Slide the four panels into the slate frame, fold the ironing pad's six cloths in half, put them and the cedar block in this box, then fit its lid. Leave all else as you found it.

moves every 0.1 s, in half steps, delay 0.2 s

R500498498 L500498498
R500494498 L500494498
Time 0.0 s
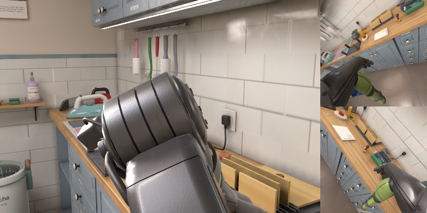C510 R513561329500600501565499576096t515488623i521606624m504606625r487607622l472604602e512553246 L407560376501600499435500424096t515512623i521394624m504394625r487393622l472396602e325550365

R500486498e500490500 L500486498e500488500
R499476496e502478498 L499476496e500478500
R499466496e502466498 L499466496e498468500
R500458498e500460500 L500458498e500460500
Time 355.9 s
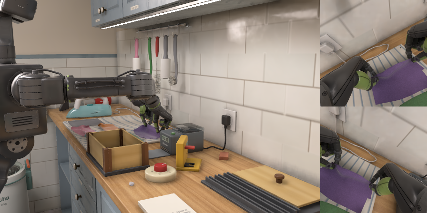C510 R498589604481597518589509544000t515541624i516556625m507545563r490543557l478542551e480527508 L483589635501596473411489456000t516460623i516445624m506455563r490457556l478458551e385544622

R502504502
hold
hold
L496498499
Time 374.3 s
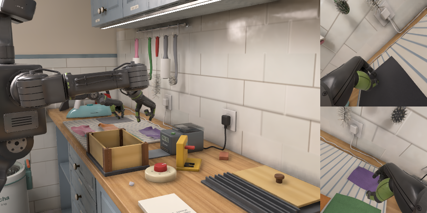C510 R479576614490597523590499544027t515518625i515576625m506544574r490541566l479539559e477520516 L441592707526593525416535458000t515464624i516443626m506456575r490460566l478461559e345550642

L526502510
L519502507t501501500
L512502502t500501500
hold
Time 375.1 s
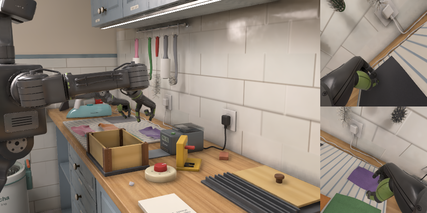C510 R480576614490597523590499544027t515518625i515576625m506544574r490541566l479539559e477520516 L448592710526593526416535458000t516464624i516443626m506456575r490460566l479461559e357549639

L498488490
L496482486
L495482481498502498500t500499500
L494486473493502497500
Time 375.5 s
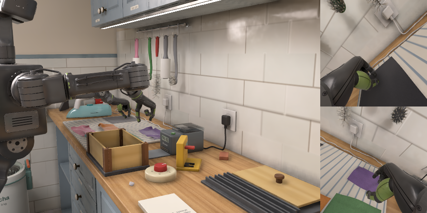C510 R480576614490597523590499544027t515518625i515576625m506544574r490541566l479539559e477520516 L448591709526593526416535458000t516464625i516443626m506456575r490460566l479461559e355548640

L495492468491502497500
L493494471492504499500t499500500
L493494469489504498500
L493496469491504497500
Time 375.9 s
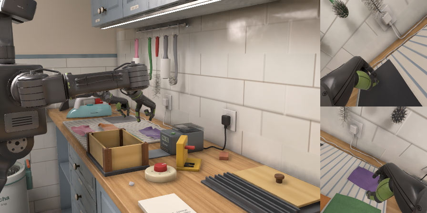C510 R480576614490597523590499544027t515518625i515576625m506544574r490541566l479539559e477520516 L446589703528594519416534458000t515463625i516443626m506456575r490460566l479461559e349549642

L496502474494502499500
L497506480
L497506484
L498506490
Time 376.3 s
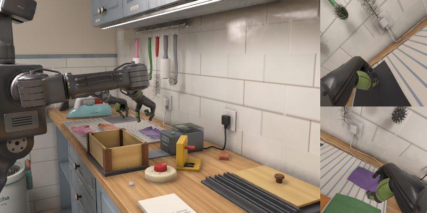C510 R479576614490597523590499544027t515518625i515576625m506544574r490541566l479539559e477520516 L446590699529594515415533458000t515463625i516443626m506456575r490460566l479461559e346550642

hold
hold
hold
hold
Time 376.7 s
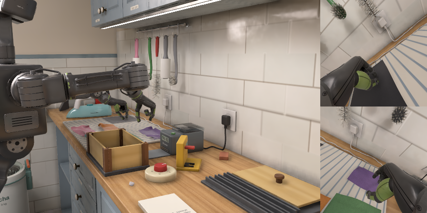C510 R479576614490597523590499544027t515518625i515576625m506544574r490541566l479539559e477520516 L445591698529594515415533458000t515463625i516443626m506456575r490460566l479461559e345551642

hold
L499496494
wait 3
L497498496
L497502496
L499504496
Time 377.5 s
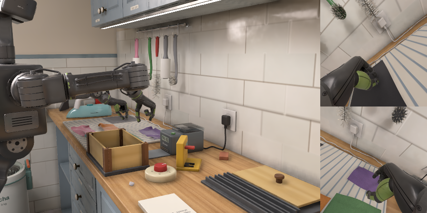C510 R479576614490597523590499544027t515518625i515576625m506544574r490541566l479539559e477520516 L445591698529594515415533458000t515463625i516443626m506456575r490460566l479461559e345551642

L499504496
L499502496
L499504496
L501502494t500501500
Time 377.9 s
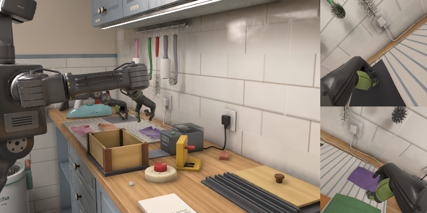C510 R479576614490597523590499544027t515518625i515576625m506544574r490541566l479539559e477520516 L445593697529594515415533458000t515463624i516443626m506456575r490460566l479461559e345551642

L504502489
L509502480
L514502471
L516502463t502503501
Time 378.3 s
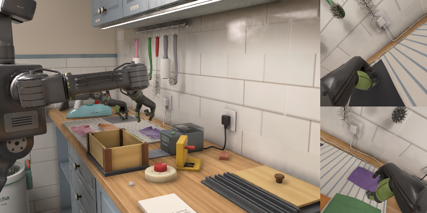C510 R479576614490597523590499544027t515518625i515576625m506544574r490541566l479539559e477520516 L446593696529594515416533458000t514462624i516443626m506456575r490460566l478461559e345551642

L519502456
L521502452t503504501
L520502450
L522502450t503504501
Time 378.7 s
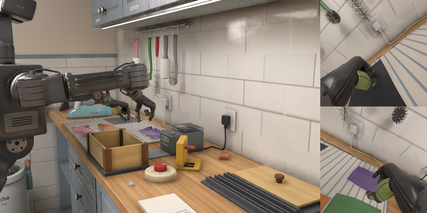C510 R479576614490597523590499544027t515518625i515576625m506544574r490541566l479539559e477520516 L450593687529594516415533458000t514462624i516443626m506456575r490460566l478461559e345553642

L523502452t503505502
L523502452
L522502450
L522504450t503505501
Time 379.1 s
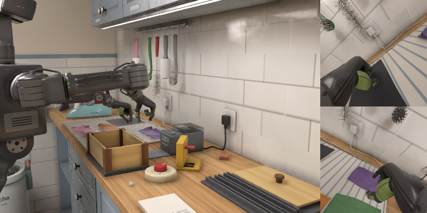C510 R479576614490597523590499544027t515518625i515576625m506544574r490541566l479539559e477520516 L454593679529594516415533458000t515462624i516443626m506456575r490460566l478461559e346555641

L523504452
L523504452
L520502450t503505501
L520502450
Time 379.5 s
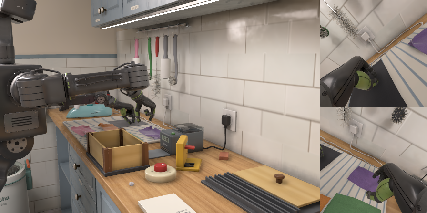C510 R480576614490597523590499544027t515518625i515576625m506544574r490541566l479539559e477520516 L460593669529594516415533458000t515463624i516443626m506456575r490460566l478461559e349557639

L523504452
L523504452
L520504450
L519504454
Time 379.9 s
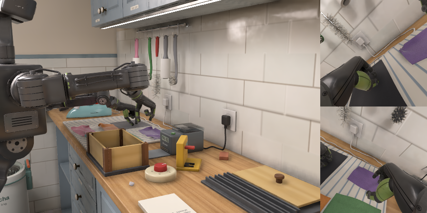C510 R479576614490597523590499544027t515518625i515576625m506544574r490541566l479539559e477520516 L464593661529594516415533458000t515464624i516443626m506456575r490460566l478461559e352559637

L518502461
L515502467
L510502474t502504502
L505502483
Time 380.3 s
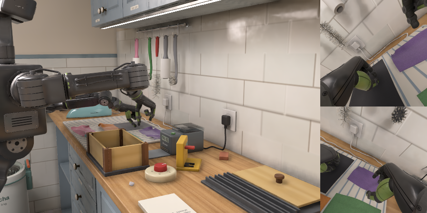C510 R480576614490597523590499544027t515518625i515576625m506544574r490541566l479539559e477520516 L467593653529595515415533458000t515464624i516443626m506456575r490460566l478461559e356561635

hold
L501504494t502503501
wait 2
R499500504 L499496496t502505501i500499500
R496500511 L497486496t502508500i499495500
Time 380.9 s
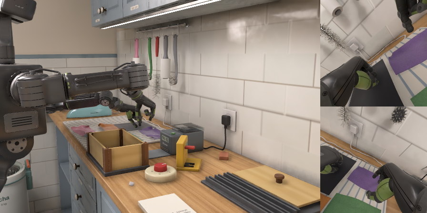C510 R479576614490597523590499544027t515518625i515576625m506544574r490541566l479539559e477520516 L468592652529594515415533458000t515464625i516443626m506456575r490460566l479461559e356561635

R489500520498500500500 L496472503498500498500t501509500
R484502529 L493460509498500498500t499503499
R482504537 L485466521492502503500t498501499i499496500
R482504541 L479478534485502508500t499501499i500495499
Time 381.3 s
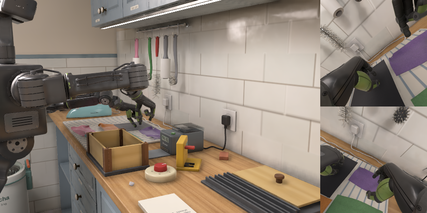C510 R478577618490597522590500544027t515518625i515576625m506544574r490541566l479539559e474520521 L468588652529595514415532458009t517472625i515439626m506456575r490460566l479461559e356559636

R481504544 L476484542481502509500t499503500i500494500
R481506546 L474488543481502509500t500504500i500494500
R481506546 L472488543480502511500t500504500i500495500
R483504543 L474488541480504511500t500505500i500495500
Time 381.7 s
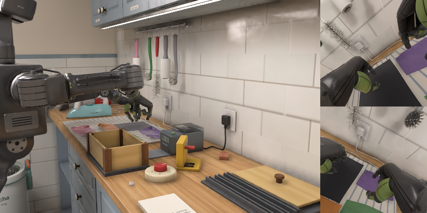C510 R474579628489597522590500544027t515518625i515576625m506544574r490541566l479539559e469522530 L463585661523597502413521456015t515474624i515433625m506456575r490460566l479461559e355554639

R483504543 L474488541481504509500t500505500i500496500
R482504541 L476490540481502509500t500505500i500495500
R484502537 L477492536481502509500
R487502530 L482490529485502508500t500503500i499497500
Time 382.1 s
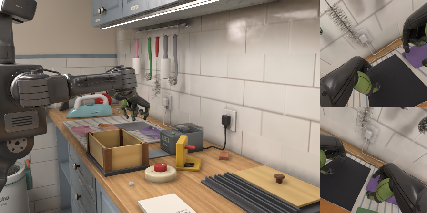C510 R471580637490597522590500544027t515518625i515576625m506544574r490541566l479539559e461525540 L457583669516598488411509456022t515479624i516428625m506456575r490460566l479461559e357549640

R491502520e476522526 L485494521491500506500
R494500511 L491494509494500503500
R496500503500502502500 L494496503
hold
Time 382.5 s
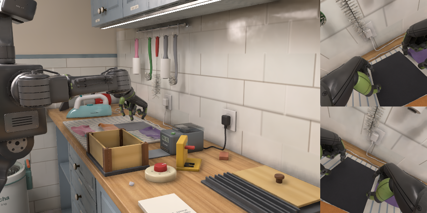C510 R468581644490597522590500544027t515518625i515576625m506544574r490541566l479539559e456528545 L454582675511597477410500456027t515482624i515424625m506456575r490460566l479461559e360546639

L497498496500500500500
hold
hold
R502502498 L502500498
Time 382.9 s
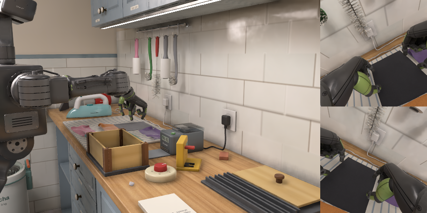C510 R468581645489597522590501544027t515518625i515576625m506544574r490541566l479539559e456528546 L453582675511597477410500456027t515482624i515424625m506456575r490460566l479461559e360545639

R504506497 L504504499
R506512497502500498500e496524503 L506512499
R508518499 L508518499
R510526498 L510524500502502502500
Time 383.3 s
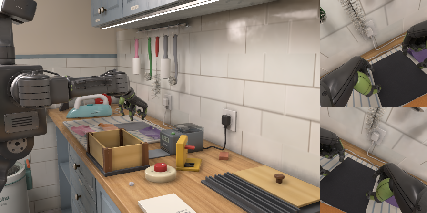C510 R469583645490597522590500544027t515518625i515576625m506544574r490541566l479539559e456530546 L454584676511597477410500456027t515482624i515424625m506456575r490460566l479461559e362546638

R510528498e490530504 L510524500
R508528497e491528506 L508524499
R504524497 L502522500
R500516498 L499516496
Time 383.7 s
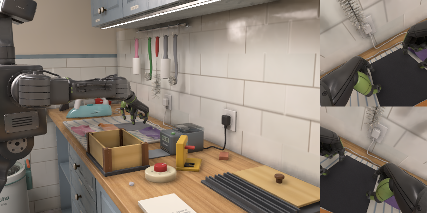C510 R471588645490597522590500544027t515518625i515576625m506544574r490541566l479539559e455535546 L456589676510597477410499457027t515482624i515424625m506456575r490460566l479461559e366546636

R499508496 L497508496
hold
hold
R499498496
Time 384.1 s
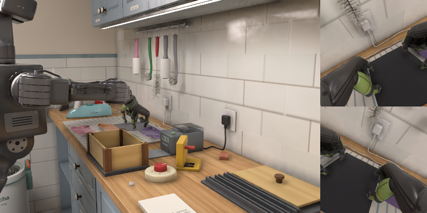C510 R471592645490597522590499544027t515518625i515576625m506544574r490541566l479539559e454537546 L456592677510597477410499457027t515482624i515424625m506456575r490460566l479461559e366547636

hold
hold
R499500496 L499500496
R499504496 L499502496
R499506496 L499504494
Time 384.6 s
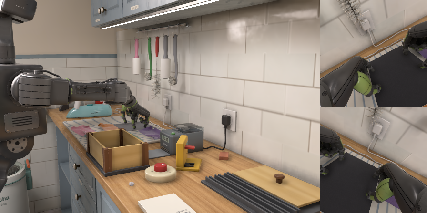C510 R471593645490597522590499543027t515518625i515576625m506544574r490541566l479539559e454537546 L457593677510597477410499457027t515482624i515424625m506456575r490460566l479461559e367547636

R499506496 L497506494
L499506496
R499508496 L499508496
Rt501499500 L499508496
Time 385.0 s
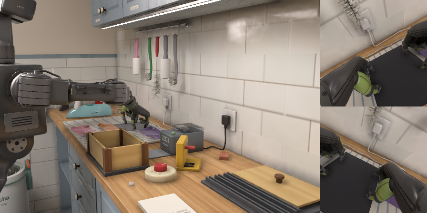C510 R471593645490597523590499544027t515518624i515576625m506544574r490541566l479539559e454537546 L457593677510597477410500457027t515482624i515424625m506456575r490460566l479461559e367548635

hold
Ri499501500
hold
Rt500501500i499500500 Lt500499500i500501500
Rt500507499i500493499m500500499l500500499 Lt500492499i501507499m500500498r500500499
Rt501514498i501487498m500500497r500500497l500500497 Lt501486498i502514498m500500497r500500497l501500497
Rt501518497i502483497 Lt501481497i502517497m500500497
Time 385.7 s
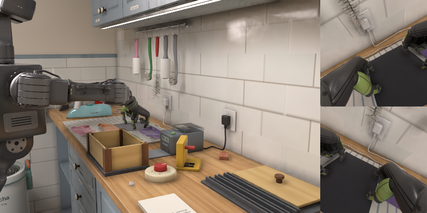C510 R471593645490597523590499544027t515518624i515575625m506544574r490541566l479539559e454537547 L457593677510597477410500457027t515482624i515425625m506456574r490460566l479461559e368548635

Rt501516497i502486497m500500497r500500497l501500497 Lt501482496i501513497m500500497r500500497
Ri501491498m500500497r500500497l501501498 Lt500487497m500500497r500500497l501500498
Rt500503500i500498500m500500497l501501498 L499506496t499496500i499501501m500500497r500500497l501500498
R499504496t499499501i499502501m500500497r500500497l500500498 Lt499501502i499497502m500500497r500500497l500500498
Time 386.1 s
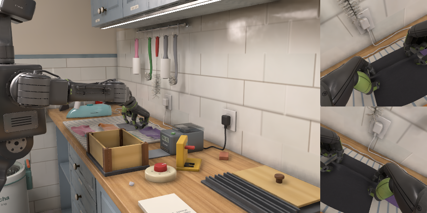C510 R471594645490597522590499544002t517535621i517559622m506544570r490540562l479539556e454537547 L456594677510597477410499457002t517466621i517442622m506456570r490460563l479461556e367548635

Rt499497502i499504502m500500497l500500498 Lt499503502i499496502m500500497r500500497l500500498
R499506496t499496502i499504502m500500497r500501498l500501498 L499508496m500500497r500499498l500499499
Rm500500499l500501500 Lm500500499
R501508496500500500500t499495502i499504502m500500502r499501501l500500501 Lm500500502r499499501l500499501
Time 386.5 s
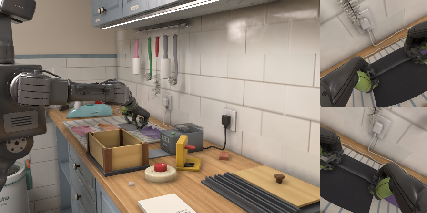C510 R471593645490597523590499544000t517536622i517558623m506544566r490541559l479540553e454537547 L457594677511597477410500457000t517464622i516442623m506456566r490460559l479460553e367548635

Rm500500502 Lt499504502i499496502m500500502l500500501
Rt499494502i499506502m500500502r500500502l500500502 Lt499506502i499494502m500500502r500500502l500500502
Rt499491502i499509502m500500502r500499505l500499504 Lt499509502i499492502m500500505r500501503l501502503
Rt498489502i498510502m500500502l500500503 Lt499510501i499490501m500500505r500502503l500502503
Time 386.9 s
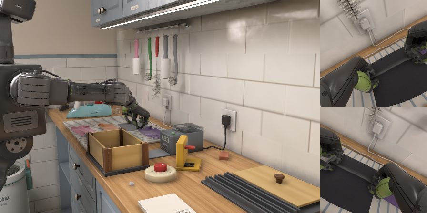C510 R471593645490597523590499544000t517536623i516558624m506544567r490541560l478540554e454537546 L457594677511597478410500457001t516464623i516441624m507456567r490459560l478460554e368548635

R499508496t498488502i498511502m500498504r500499505l500500503 Lt499511501i499490501m500500505r500501503l500501503
Rt498488501i498511501m500498504r500500502 L497508496t498511501i499491501r500500502
Rt498489501i499511501m500499503r500500501 Lt498511502i499491502
Rt498490501i499510501m500501502l501499501 Lt498510502i499492502r500499501l501500501
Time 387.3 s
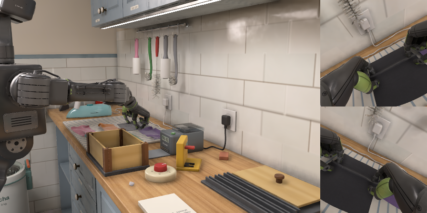C510 R472593646490597523590499544009t516529624i515564625m507542572r490540566l478540558e454537546 L457594677511597477410500457010t516471623i516435624m507457574r490461564l478461558e368548635

R497508496t498495501i499505501m500502502 L497510496t499505501i499495501r500499502
Rt499505500i500496500m500501500 Lt500494499i500504499m500500499r500499500
R499508496t500513498i501489498m500500497r500500497l500500498 Lt500487497i501511497m500500497r500500497l500499498
Rt501517496i502484496l501500497 L497510496t501483496i502516496l501500497
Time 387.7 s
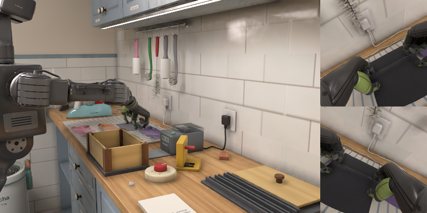C510 R471593646490597523590499544015t515526624i515569625m507543574r490540566l479539559e454537547 L457594677511597478410500457015t516474624i516433625m507456574r490460566l479461559e368548635

Rt501515496i502486496m500500497r500500497 Lm500500497r500500497l501500497
Rt500507498i501494499m500500497r500500497l501501498 L500506498t500490497m500500497r500500497l501500498
Rt500502500i500500501m500500497l500500498 Lt499495500i500501500m500500497r500500497l500500498
Rt499500501i499501501m500500497r500500497l500500498 Lt499498501i500499501m500500497r500500497l500500498
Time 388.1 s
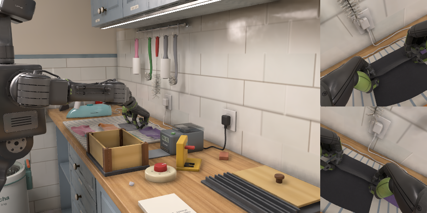C510 R471593645490597523590499544000t516538622i517556623m507543569r490540562l479540556e454537547 L456594677510597477410499457000t517463622i517445622m507456570r490460562l479461556e368548635

R499504496t499499501i499502501m500500497r500500497l500500498 Lt498500501i499497501m500500497r500499497l500500498
Rt499498501i499503501m500501498r500501498 Li499498501m500500497l500499498
Rm500501500r500502500l500501500 Lt498501501i499498501m500499499r499498500l500499500
Rt499497501i499503501m500500502 Li499498501m500500501
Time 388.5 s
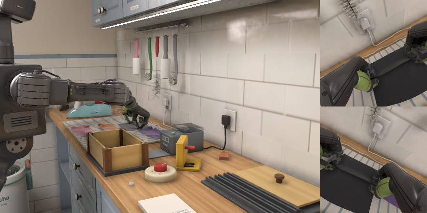C510 R471593645490597523590499544000t516538623i516557623m507544566r490540559l479540553e454537546 L457594677510597477410500457000t517464623i516442624m507456565r490459558l479460553e368548635

Rt499496501i499504501r500500502l500500502 Lt498503501i499497501m500500502r500500502l500500501
Rt499495502i499506502m499500508r500499507l500499506 Li499496501m499501509r500501507l500501506
Rt499502500i500499500m499500506r500499505l500499504 Lt499496499i501503499m499500507r500501506l500501505
R499508496t500508498i501493498m500500501r499500500l501500500 Lt500489497i502510497m500500501r500500501l501500501
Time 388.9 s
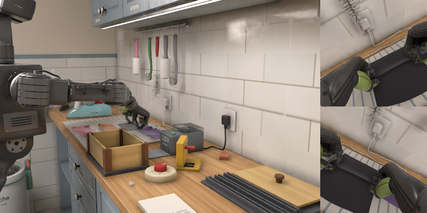C510 R471593646490597523590499544000t516537623i516558624m507543569r490541562l478540556e454537546 L457594677510597477410500457000t517464623i516441624m507457569r490459561l478461555e368548635

Rt501513496i502488496m500500497 Lt500486495i502513495m500500497r500500497l501499497
Rm500500497r500500497l501501498 Lt500487495m500500497
Ri502489496m500500497r500500497l500500498 Lm500500497r500500497l501499498
Rt500512496m500500497l500500498 Lm500500497r500500497l500499498
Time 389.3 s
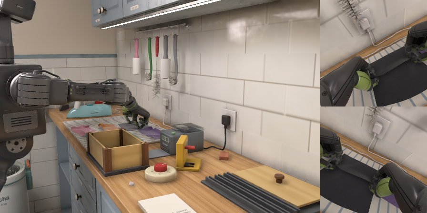C510 R471593645490597523590499544000t516540623i516557624m506544570r490540562l479540556e454537546 L457594677510597477410500457000t517461623i516444623m506457570r490459562l479460556e368548635

Ri502488496m500500497r500500497l500500498 Lm500500497l500500498
Rm500500497l500501498 Lm500500497r500499497l500500498
Rm500500497r500501497l500501498 Lm500500497l500499498
R499508496t500513495m500500497l500501498 Lm500500497
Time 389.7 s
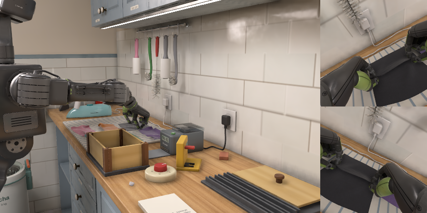C510 R471593645490597523590498544000t516540623i516556624m506544566r490540559l478540553e454537546 L457594677511597477410500457000t517461623i516444623m506456566r490459558l479460553e368548635

Ri502488495m500501498l500501498 Lm500499498r500499499l500499499
Rr500501499
R499506496m500501499 Lm500499499r499499499
R499502496r500502499 L497502496
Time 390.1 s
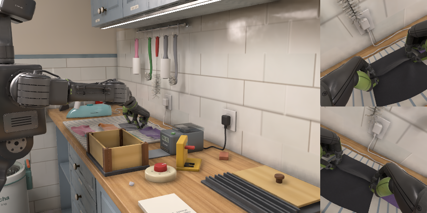C510 R472593645491597523590498544000t516540623i517556624m506545563r490542556l478542551e454537546 L457594677511597477410500457000t517461623i516444623m506455563r490458557l478458551e368548635

R497496496 L497496496
R495486497 L497486496t500488496
R495476497 L497474496i502511496
R497464494t500505499i501493498 L497464494
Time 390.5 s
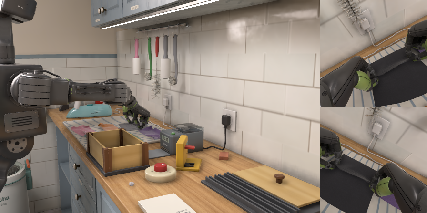C510 R472592646490597523590499544000t516542622i517556624m507545563r490543556l478542551e454537546 L457593677510597477410499457000t517459622i516444623m507455563r489457556l478458551e367548635

R499458494500502502500t500501500i500497499 L497458494
R501458496498500502500 L499456494500500502500
R502460498t500503499i500496499m500500501 L503456495
R504460497t500503499r500500501 L505460495500498500500
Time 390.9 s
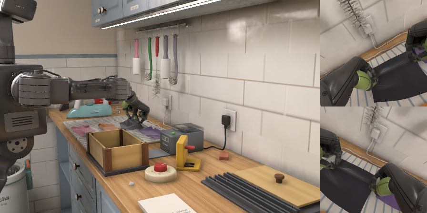C510 R472583645489597522590500543000t516541623i516556624m507545563r490543556l478542551e455532546 L457584677509597477410499457000t517459622i517444624m507455563r489457556l478458551e366544637

R506460497l501500501 L506460497
R508460497 L504458497
R508462497 L505458495
R508466497 L505464495
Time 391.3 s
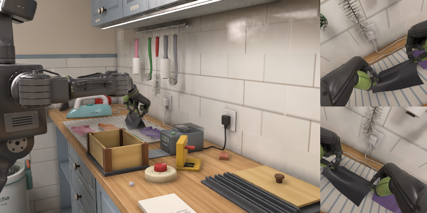C510 R473575646489597522590500543000t516541623i516556624m507545563r490543557l479542552e455528546 L458575677510597477410499456000t517459622i517444624m507455563r489457556l478458551e368540637

R506472497500498500500 L505470495
R504478497 L501478496500498500500
R501484496 L501484496
hold
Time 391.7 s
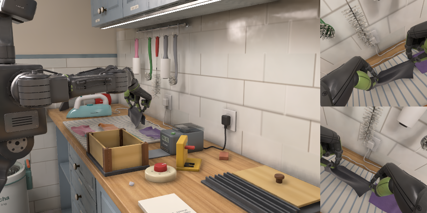C510 R474570646489597522590500544000t515541623i516556624m507545563r490543557l479542552e455525546 L459570677510597477410499456000t517459622i517444624m507455563r489457556l478458551e370536636

hold
L497498496
hold
R499498496
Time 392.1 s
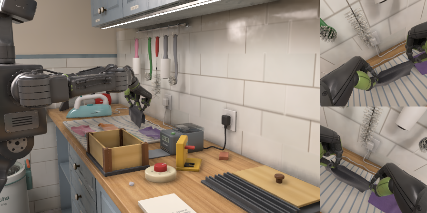C510 R474570646489597522590500544000t515541623i516556624m507545563r490543557l479542552e455525546 L459570677510597477410499455000t517459622i517444624m507455563r489457556l478458551e370536636

hold
hold
hold
hold
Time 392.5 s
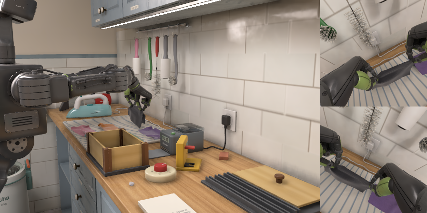C510 R474570646489597522590500544000t515541623i516556624m507545563r490543557l479542552e455525546 L459570677510597477410499455000t517459622i517444624m507455563r489457556l478458551e371536636

hold
hold
hold
hold
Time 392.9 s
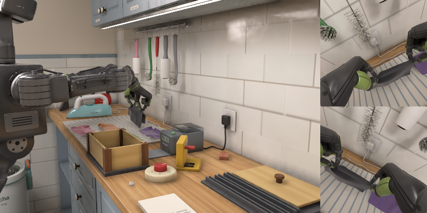C510 R474570646489597522590500544000t515541623i516556624m507545563r490543557l479542552e455525546 L459570677510597477410499455000t517459622i517444624m507455563r489457556l478458551e371536636

hold
hold
hold
hold
